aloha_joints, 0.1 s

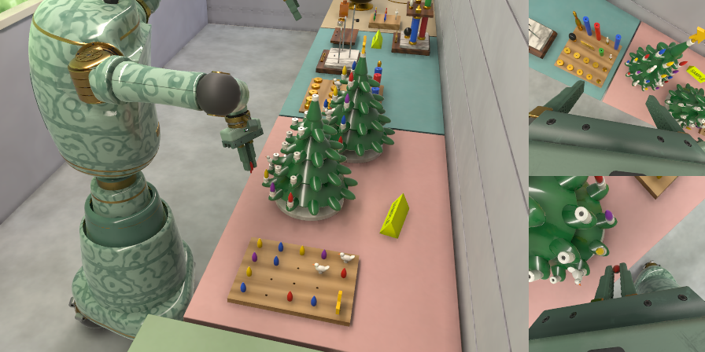R joints 106 31 -120 121 97 -94 173, 426 -170 115, 20 -23 -95, -77 -64 -1, 12. L joints 132 50 -107 95 118 -88 68, 599 277 404, 50 -4 -87, -6 -100 1, 110. Torso joints 288. Base. Camera 400 -1304 901, 5 81 -59, 100 -6 -1
[2.308, 0.872, -1.866, 1.665, 2.055, -1.531, 1.179, 1.00, 1.844, 0.538, -2.091, 2.113, 1.694, -1.641, 3.020, 0.11, 0.288, 0.000, 0.000, 0.000]

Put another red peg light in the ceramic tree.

[2.310, 0.869, -1.865, 1.663, 2.057, -1.533, 1.180, 1.00, 1.975, 0.316, -2.210, 1.986, 1.786, -1.452, 3.018, 0.06, 0.287, 0.000, 0.000, 0.000]
